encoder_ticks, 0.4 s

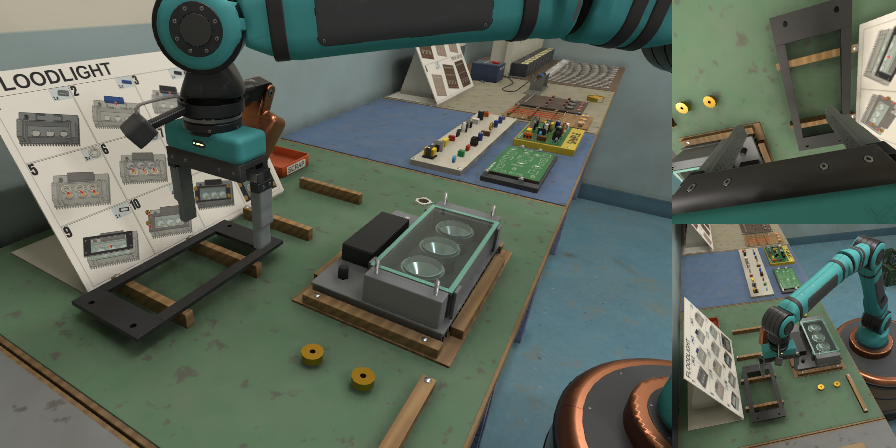R joints -54 24 73 0 84 126, 553 677 116, 0 -1 -100, 95 31 -1, 110. Camera 86 911 388, 66 -59 -47, -65 -76 4
1434,2323,2873,2047,2999,3481,110

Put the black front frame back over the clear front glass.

1432,2348,2849,2048,2994,3482,110
